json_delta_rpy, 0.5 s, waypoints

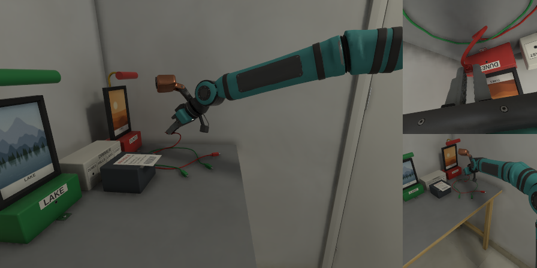R 967 -26 100, 76 2 -65, -3 100 0, 12. Camera 507 595 308, 45 -85 -28, -89 -46 -2

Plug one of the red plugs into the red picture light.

{"arm": {"position": {"x": 13.1, "y": 23.4, "z": 11.7}, "rotation": {"roll": 0.1, "pitch": -0.1, "yaw": 23.1}, "grip": 0.00}}
